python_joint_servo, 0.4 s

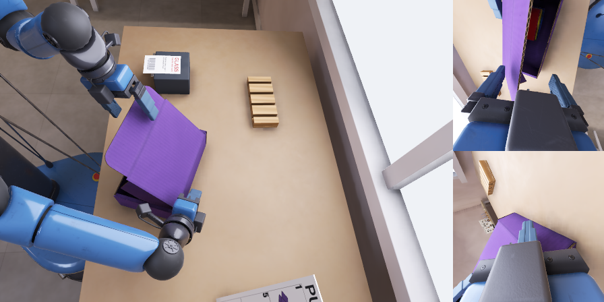R joints 4 30 42 56 -77 -14, 604 -75 54, 11 80 -59, -7 -58 -81, 0. L joints -30 2 125 -8 -109 -71, 437 47 207, 33 -3 -94, -94 12 -33, 94. Torso joints 773. Base. Camera 659 -323 769, 1 48 -88, 99 14 8
right.servo_j([0.076, 0.520, 0.728, 0.981, -1.341, -0.242])
right.gripper.move(0.000)
left.servo_j([-0.517, 0.037, 2.181, -0.141, -1.904, -1.248])
left.gripper.move(0.094)
torso.move(0.773)
base.move(0.000, 0.000, 0.000)

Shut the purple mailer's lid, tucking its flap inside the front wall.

right.servo_j([0.077, 0.518, 0.731, 0.982, -1.342, -0.242])
left.servo_j([-0.726, 0.139, 2.039, -0.200, -1.890, -1.060])
